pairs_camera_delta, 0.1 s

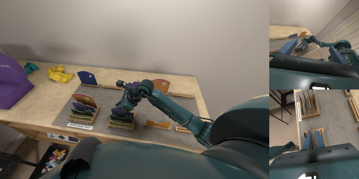R -90 90 571, -64 45 62, 15 -72 68, 16. L -298 -93 197, 84 -10 54, 54 27 -80, 110. Base. Head -21 47. Camera 605, 0 -68 -73

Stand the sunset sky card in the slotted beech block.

R: position x=+16 y=-31 z=-18 rotation rx=-0.1 ry=+0.1 rz=-0.1 | L: position x=+0 y=+0 z=+0 | base forward=+0 left=+0 turn_left=+0.0 | head pan=+0.1 tilt=-0.2
